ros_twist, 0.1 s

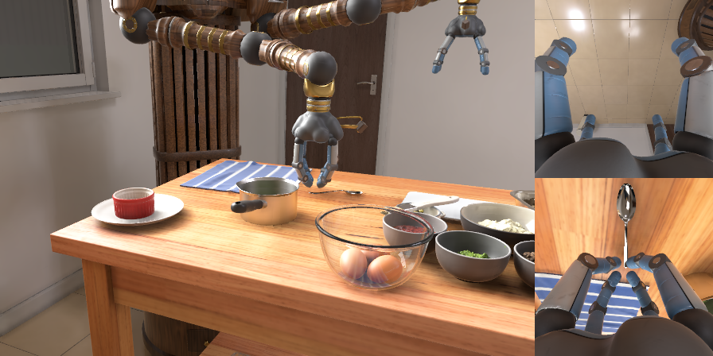R 792 101 38, 0 -1 -100, 23 -97 0, 21, tips 0 -21 179, 20 0 178, 0 21 178, -21 0 179. L 524 812 303, 0 0 -100, 0 -100 0, 195, tips 0 110 179, 110 0 179, 0 -110 179, -110 0 179. Camera 1791 -438 365, -89 36 -28, 37 93 1

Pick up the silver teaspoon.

right_twist: {linear: {x: 0.002, y: -0.003, z: -0.067}, angular: {x: 0.00, y: 0.00, z: 0.00}}
right_gripper: {position: 0.022}
right_thumb: {thumb_x: 0.000, thumb_y: 0.000, thumb_z: 0.000}
right_index: {index_x: 0.000, index_y: 0.000, index_z: 0.000}
right_middle: {middle_x: 0.000, middle_y: 0.000, middle_z: 0.000}
right_ring: {ring_x: 0.000, ring_y: 0.000, ring_z: 0.000}
left_twist: {linear: {x: 0.005, y: 0.000, z: -0.002}, angular: {x: 0.00, y: 0.00, z: 0.00}}
left_gripper: {position: 0.195}
left_thumb: {thumb_x: 0.000, thumb_y: 0.000, thumb_z: 0.000}
left_index: {index_x: 0.000, index_y: 0.000, index_z: 0.000}
left_middle: {middle_x: 0.000, middle_y: 0.000, middle_z: 0.000}
left_ring: {ring_x: 0.000, ring_y: 0.000, ring_z: 0.000}
